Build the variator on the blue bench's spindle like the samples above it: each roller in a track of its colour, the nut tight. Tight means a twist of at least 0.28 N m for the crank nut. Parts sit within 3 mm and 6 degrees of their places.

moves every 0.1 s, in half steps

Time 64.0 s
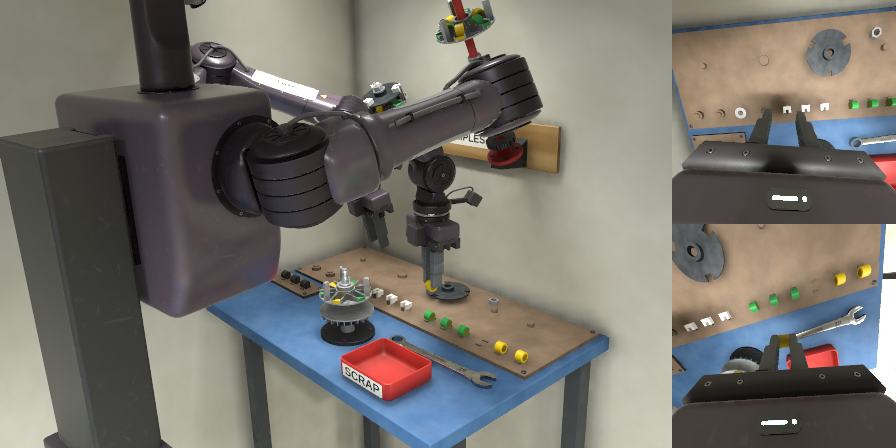C518 R537622537500600500541500409014e551527469 L519621591518597514548504412034e437524580

R392450541500528500500e451460559 L489540600494486500500
R391464542500528500500e443466564 L479540587497484497500
R395482538500528500500e445486562 L476540573499484499500
R416512529500524500500 L479546556499486499500e507552504
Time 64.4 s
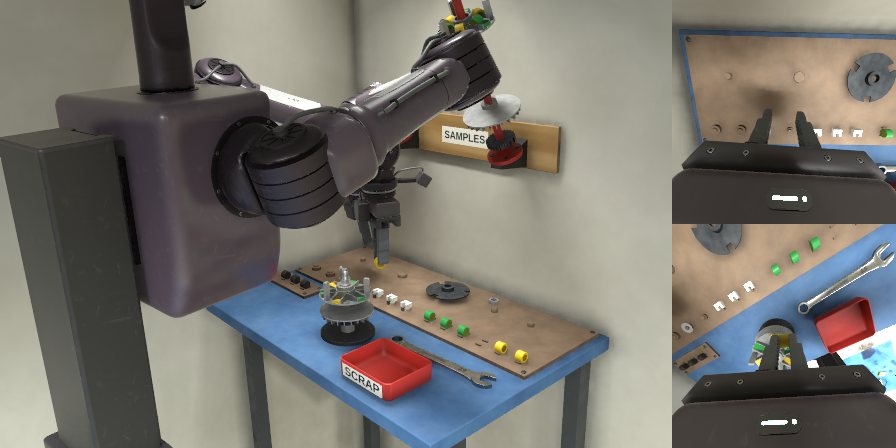C518 R514614547500600499521499402014e539520481 L515631611516598512557501418034e438532581

R446536519501516501500 L485550539500488497500e510552502
R474538508501508501500 L493532521e506534500
R493528498 L500508503
R502522490
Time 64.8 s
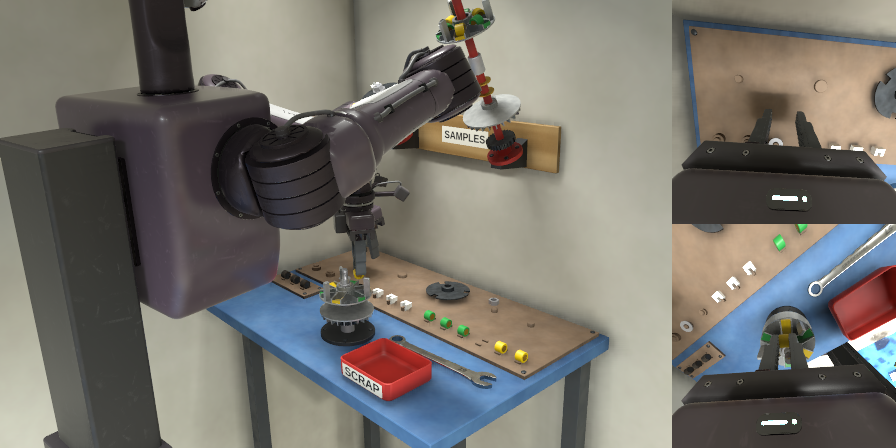C518 R506622550500600499513499401014e536525487 L513639617516598513561500421034e438539582

R502516490 L499492496
R499520493
R500522497
R501518499
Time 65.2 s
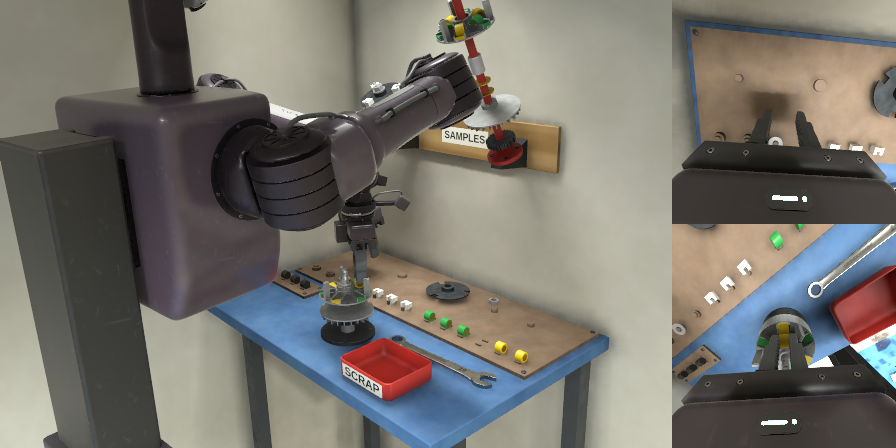C518 R506626549500600500513500401014e536528487 L513638617517598513561500421034e438538582

R500512497
R499506496
hold
hold
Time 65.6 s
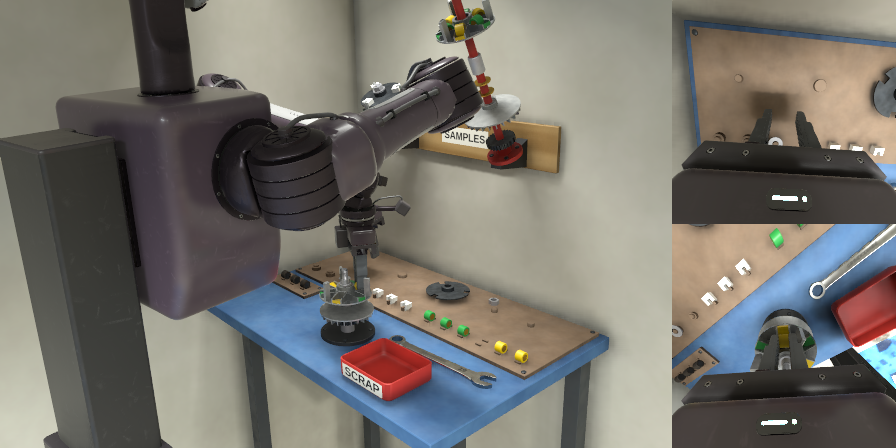C518 R506628549500600500513500401014e536529488 L513638617517598513561500421034e438538582

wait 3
R501500496
L500496494
R501498496
hold
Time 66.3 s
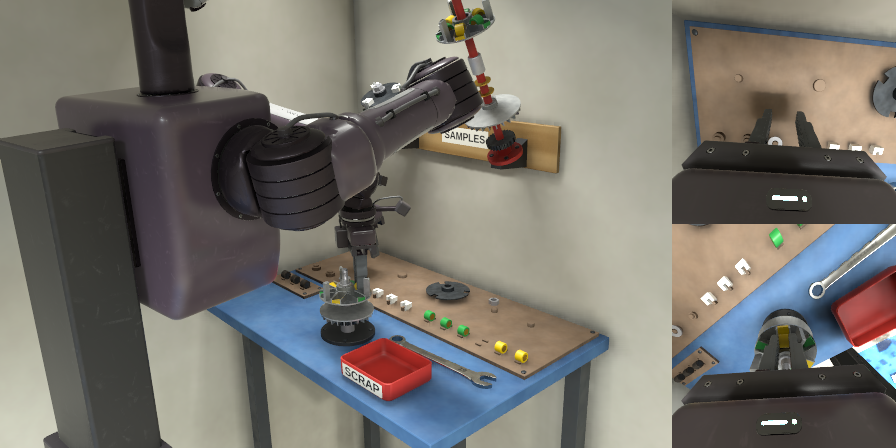C518 R506628549500600500514500401014e537529488 L514638617517598513561500421034e438538582

L500498497
hold
R500498497500500500510
R500498497500500500504
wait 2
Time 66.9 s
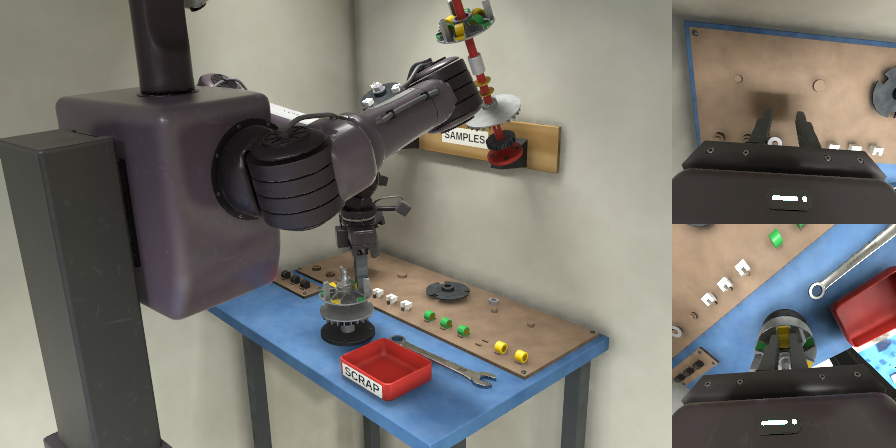C518 R506628549500600500513500401015e537529488 L514638617517598513561500421034e438538582

hold
hold
hold
hold
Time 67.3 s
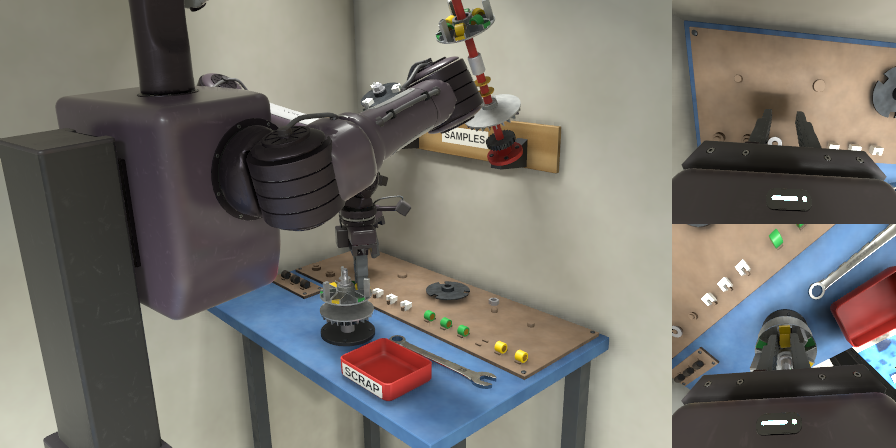C518 R506628549500600500514500401018e537529488 L514638617517598513561500421034e438538582

R500494497
R500484497
R500460497
R499432496500498500500
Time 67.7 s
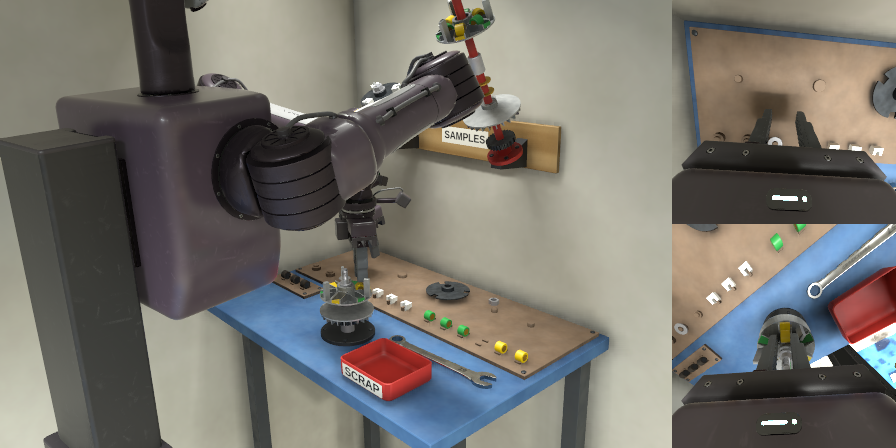C518 R506622549500600500514500401018e537527487 L514638617517598513561500421034e438538582

R513438490500486500512e503458483
R537474481500468500500
R561512485500460500500
R581538502500462500500
